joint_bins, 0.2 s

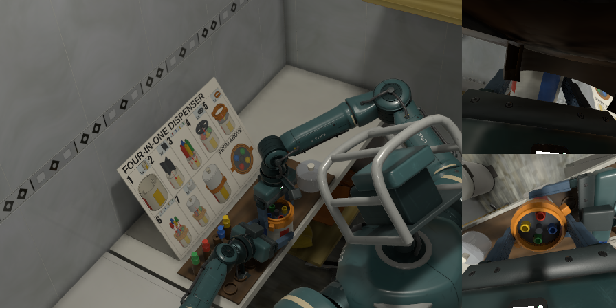R joints 106 22 -112 92 -75 73 -121, 473 -73 98, 0 1 -100, -11 99 1, 87. L joints 58 31 -83 91 126 -23 111, 474 -66 38, 13 -94 -33, 99 14 0, 79. Torso joints 337. Base. Camera -467 706 1450, 60 -42 -68, -64 -76 -9

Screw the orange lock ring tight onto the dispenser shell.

130 127 123 128 131 124 127 185 128 128 128 128 128 128 128 165 128 128 128 128
